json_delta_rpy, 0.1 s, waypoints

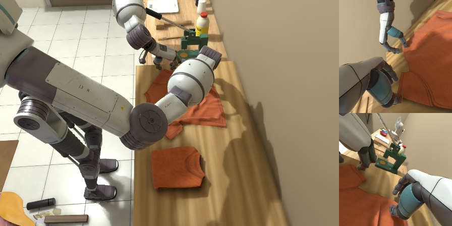R 662 144 39, 0 0 -100, 32 95 0, 34, tips 21 32 153, 30 85 154, 6 87 154. L 486 227 49, 0 26 -97, -100 -8 -2, 40, tips 21 -27 153, 30 -88 155, 6 -88 154. Base. Camera 438 -731 922, 4 60 -80, 100 -7 0

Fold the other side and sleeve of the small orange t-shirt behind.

{"right": {"position": {"x": -4.5, "y": 4.5, "z": -8.0}, "rotation": {"roll": 0.0, "pitch": 0.0, "yaw": 2.0}, "grip": 0.31, "thumb": {"thumb_x": 0.2, "thumb_y": -2.0, "thumb_z": 0.6}, "index": {"index_x": 0.0, "index_y": 1.7, "index_z": 0.4}, "middle": {"middle_x": 0.0, "middle_y": -0.4, "middle_z": -0.3}}, "left": {"position": {"x": -0.4, "y": -0.5, "z": 0.1}, "rotation": {"roll": -0.3, "pitch": 0.3, "yaw": -0.3}, "thumb": {"thumb_x": 0.4, "thumb_y": 0.2, "thumb_z": -0.4}, "index": {"index_x": -0.2, "index_y": 0.3, "index_z": -0.1}, "middle": {"middle_x": 0.0, "middle_y": -0.1, "middle_z": 0.0}}, "base": {"forward": 0.2, "left": 0.0, "turn_left": 0.0}}
